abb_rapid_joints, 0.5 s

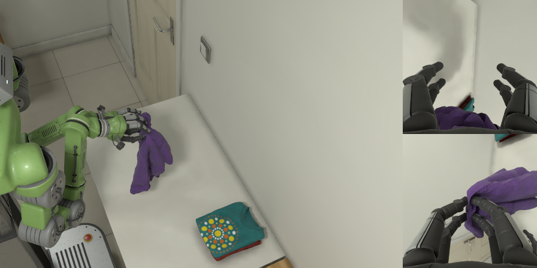R joints -49 -22 56 118 96 122 -21, 457 -18 410, 88 0 -47, -47 0 -88, 0, tips 18 -7 148, 18 8 148, -18 6 147, -18 -10 148. L joints -9 -42 32 126 151 73 -11, 466 171 209, 82 0 -58, 58 0 82, 100, tips 18 58 147, 18 -58 147, -18 -58 147, -18 58 147. Torso joints 742. Base. Camera 176 -957 1658, 29 53 -79, 90 -43 5
T_ROB_R: MoveAbsJ [-48.6,-22.0,56.3,118.1,96.0,121.7,-21.4], vmax, fine, tool0;
T_ROB_R: g_MoveTo 0.0;
T_ROB_R: Set_thumb [18.3,-7.5,147.9];
T_ROB_R: Set_index [18.4,8.2,148.0];
T_ROB_R: Set_middle [-18.4,6.2,147.2];
T_ROB_R: Set_ring [-18.4,-9.6,148.3];
T_ROB_L: MoveAbsJ [-9.0,-42.2,32.5,126.0,151.4,73.2,-11.3], vmax, fine, tool0;
T_ROB_L: g_MoveTo 100.1;
T_ROB_L: Set_thumb [18.3,58.1,146.8];
T_ROB_L: Set_index [18.4,-58.0,147.1];
T_ROB_L: Set_middle [-18.4,-58.0,147.1];
T_ROB_L: Set_ring [-18.4,57.9,146.6];
Set_torso [742.4];
Set_base [0.0,0.0,0.0];

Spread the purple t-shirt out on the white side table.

T_ROB_R: MoveAbsJ [-48.3,-22.2,56.2,118.5,96.4,121.5,-21.4], vmax, fine, tool0;
T_ROB_R: Set_thumb [18.2,25.2,126.1];
T_ROB_R: Set_index [18.4,-37.2,114.5];
T_ROB_R: Set_middle [-18.4,-35.6,114.6];
T_ROB_R: Set_ring [-18.4,34.3,115.7];
T_ROB_L: MoveAbsJ [-9.5,-42.1,32.6,126.0,150.8,73.4,-10.9], vmax, fine, tool0;
T_ROB_L: g_MoveTo 100.5;
T_ROB_L: Set_thumb [18.3,58.2,146.8];
T_ROB_L: Set_index [18.4,-58.3,147.0];
T_ROB_L: Set_middle [-18.4,-58.3,147.0];
T_ROB_L: Set_ring [-18.4,58.0,146.7];
Set_base [-5.3,28.8,0.0];
